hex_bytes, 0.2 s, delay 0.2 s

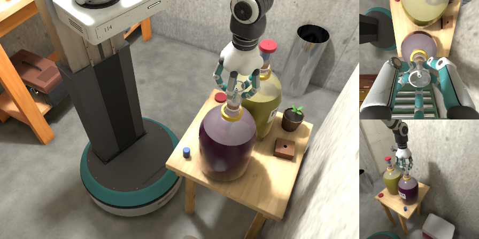R 148 583 570, 1 100 0, 13 0 -99, 38, tips 0 -24 146, 25 -8 145, 16 23 146, -16 23 146, -25 -8 146. Base. Camera 964, -1 78 62, 100 1 0

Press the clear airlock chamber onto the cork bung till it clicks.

7FE7F98098017FD7D6C818006D68A49697869018EE94D90570895490767A784907800800800
